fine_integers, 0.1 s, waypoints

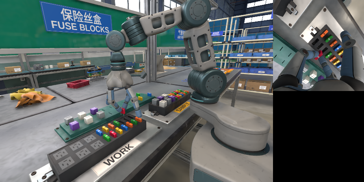R 453 158 103, 0 -1 -100, 5 100 -1, 4, tips 0 -12 157, 98 0 155, 0 11 157, -98 0 156. Base. Camera 69 504 326, 62 -73 -29, -77 -64 -4
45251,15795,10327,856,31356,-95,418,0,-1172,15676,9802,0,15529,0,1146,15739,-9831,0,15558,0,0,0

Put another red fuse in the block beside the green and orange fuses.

44239,17149,9842,832,31402,-38,0,0,-280,15190,9708,0,15575,0,-363,14908,-9775,0,15597,12,1,-2
